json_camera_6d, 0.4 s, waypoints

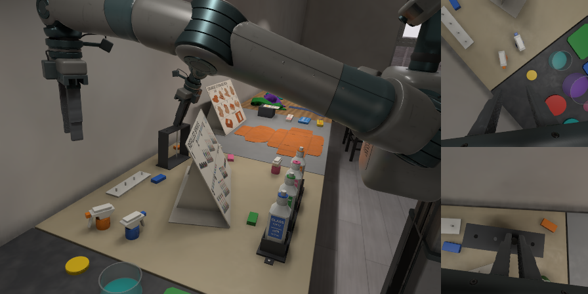R -186 -107 1301, -39 79 47, 45 -29 85, 13. L -342 -37 693, -9 93 36, 63 33 -71, 49. Base. Camera 563, 9 -93 -36
{"right": {"position": [-0.186, -0.107, 1.301], "rotation": [-0.807, -0.539, 0.243, 0.447, -0.287, 0.847], "gripper": 0.013}, "left": {"position": [-0.342, -0.037, 0.693], "rotation": [0.775, -0.165, 0.610, 0.626, 0.333, -0.705], "gripper": 0.049}, "base": [0.000, 0.000, 0.000]}

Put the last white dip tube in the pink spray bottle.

{"right": {"position": [-0.183, -0.139, 1.290], "rotation": [-0.806, -0.539, 0.243, 0.448, -0.288, 0.847], "gripper": 0.012}, "left": {"position": [-0.342, -0.037, 0.693], "rotation": [0.775, -0.165, 0.609, 0.626, 0.333, -0.705], "gripper": 0.049}, "base": [0.000, 0.000, 0.000]}
